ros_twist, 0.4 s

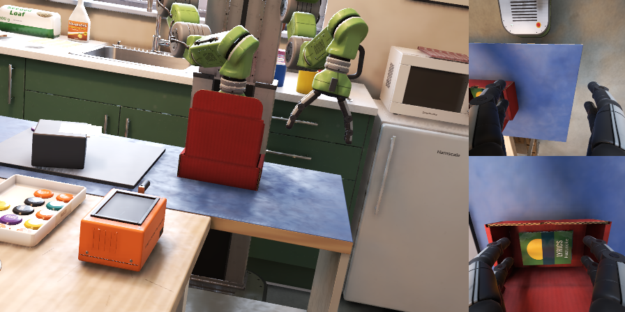R 484 53 59, -5 0 -100, 0 100 0, 117, tips 19 -67 146, 18 66 147, -18 67 146, -18 -67 147. L 400 271 130, 7 -9 -99, 2 100 -8, 126, tips 18 74 147, 18 -74 147, -18 -74 147, -18 74 146. Base. Camera 1787 180 452, -95 -7 -29, -12 98 14

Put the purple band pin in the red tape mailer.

right_twist: {linear: {x: -0.069, y: -0.109, z: 0.104}, angular: {x: -0.01, y: -0.11, z: 0.00}}
right_gripper: {position: 0.093}
right_thumb: {thumb_x: 0.000, thumb_y: 0.032, thumb_z: 0.000}
right_index: {index_x: 0.000, index_y: -0.034, index_z: -0.001}
right_middle: {middle_x: 0.000, middle_y: -0.037, middle_z: -0.002}
right_ring: {ring_x: 0.000, ring_y: 0.040, ring_z: -0.001}
left_twist: {linear: {x: 0.000, y: 0.001, z: 0.000}, angular: {x: 0.00, y: 0.00, z: 0.00}}
left_gripper: {position: 0.126}
left_thumb: {thumb_x: 0.000, thumb_y: 0.000, thumb_z: 0.000}
left_index: {index_x: 0.000, index_y: 0.000, index_z: 0.000}
left_middle: {middle_x: 0.000, middle_y: 0.000, middle_z: 0.000}
left_ring: {ring_x: 0.000, ring_y: 0.000, ring_z: 0.000}
cmd_vel: {linear: {x: 0.000, y: 0.000}, angular: {z: 0.000}}
